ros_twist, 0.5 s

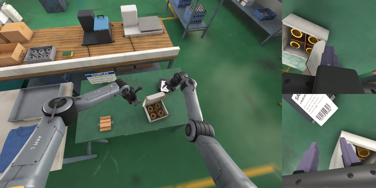R 659 -210 977, 12 23 -97, -70 -67 -24, 47. L 547 25 966, 10 -28 -95, 83 55 -7, 0. Base. Head 0 63. Camera 223 0 1745, 45 0 -89, 0 -100 0

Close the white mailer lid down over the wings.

right_twist: {linear: {x: -0.022, y: 0.006, z: -0.001}, angular: {x: -0.01, y: 0.00, z: 0.01}}
right_gripper: {position: 0.047}
left_twist: {linear: {x: -0.013, y: -0.017, z: -0.002}, angular: {x: 0.00, y: 0.00, z: 0.00}}
left_gripper: {position: 0.000}
cmd_vel: {linear: {x: 0.000, y: 0.000}, angular: {z: 0.000}}
head: {pan: 0.00, tilt: 0.00}
